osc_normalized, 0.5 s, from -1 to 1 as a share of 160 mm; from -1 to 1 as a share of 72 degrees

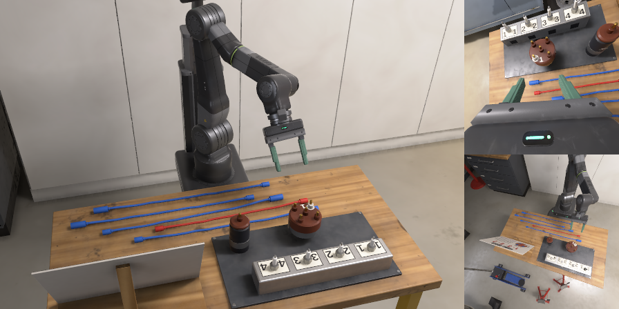R 505 146 182, 57 12 -81, -4 -98 -17, 70. Base. Camera 1556 -281 1043, -78 19 -59, 23 97 0

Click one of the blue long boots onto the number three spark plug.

[-0.023, 0.084, -0.170, 0.210, 0.114, -0.177, 0.09, 0.000, 0.000, 0.000]
